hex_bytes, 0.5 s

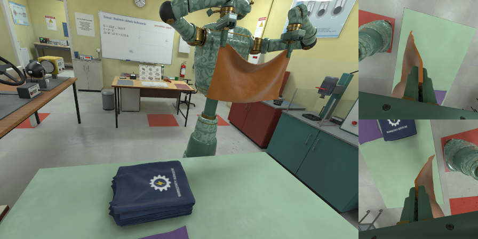R 213 -34 869, 5 98 -17, -25 17 95, 3. L 617 -30 977, 4 98 -17, 26 -17 -95, 3. Base. Camera 1459, 5 41 91, 99 -13 0

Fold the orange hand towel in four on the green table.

7FF80383A800800800FF28007FC83A800800800FFF800800800
